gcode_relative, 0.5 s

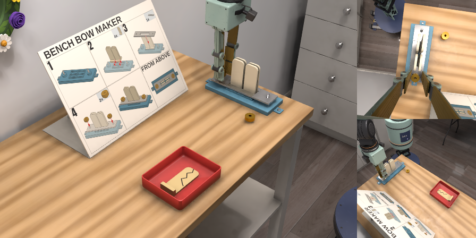R 580 -417 66, 0 0 -100, 95 32 -1, 38. Base. Camera 1419 654 881, -43 -68 -60, -85 53 1

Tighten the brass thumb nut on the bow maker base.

G91 G1 X-0.9 Y-32.6 Z0.2 A0.0 B0.0 C0.0 S36.8
